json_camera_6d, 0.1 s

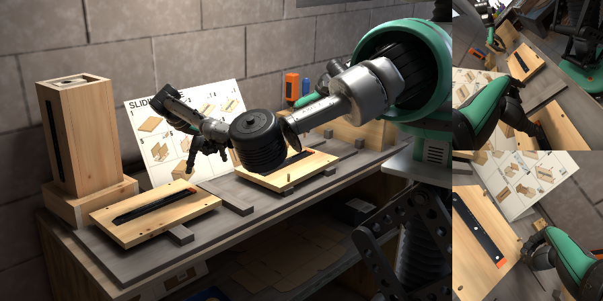R 266 -73 1478, 8 93 36, -90 -9 42, 0, tips 15 39 124, 24 53 125, 6 53 125, -10 41 61, -21 40 55. L -50 36 1178, 3 92 39, -79 25 -55, 72, tips 15 13 123, 15 -106 124, 6 -44 74, -10 -40 66, -21 -39 59. Base. Camera 1454, -3 -92 -38
{"right": {"position": [0.266, -0.073, 1.478], "rotation": [-0.426, 0.356, -0.832, -0.901, -0.088, 0.424], "gripper": 0.000, "thumb": [0.015, 0.039, 0.124], "index": [0.024, 0.053, 0.125], "middle": [0.006, 0.053, 0.125], "ring": [-0.010, 0.041, 0.061], "little": [-0.021, 0.040, 0.055]}, "left": {"position": [-0.050, 0.036, 1.178], "rotation": [0.609, 0.292, -0.738, -0.793, 0.254, -0.554], "gripper": 0.072, "thumb": [0.015, 0.013, 0.123], "index": [0.015, -0.106, 0.124], "middle": [0.006, -0.044, 0.074], "ring": [-0.010, -0.040, 0.066], "little": [-0.021, -0.039, 0.059]}, "base": [0.000, 0.000, 0.000]}

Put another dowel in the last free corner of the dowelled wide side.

{"right": {"position": [0.291, -0.055, 1.434], "rotation": [-0.425, 0.357, -0.832, -0.899, -0.063, 0.433], "gripper": 0.000, "thumb": [0.015, 0.042, 0.123], "index": [0.023, 0.051, 0.125], "middle": [0.007, 0.052, 0.125], "ring": [-0.010, 0.041, 0.062], "little": [-0.021, 0.040, 0.055]}, "left": {"position": [-0.050, 0.035, 1.178], "rotation": [0.609, 0.292, -0.738, -0.793, 0.254, -0.554], "gripper": 0.072, "thumb": [0.015, 0.013, 0.123], "index": [0.015, -0.106, 0.124], "middle": [0.006, -0.043, 0.074], "ring": [-0.010, -0.040, 0.066], "little": [-0.021, -0.039, 0.059]}, "base": [0.000, 0.000, 0.000]}
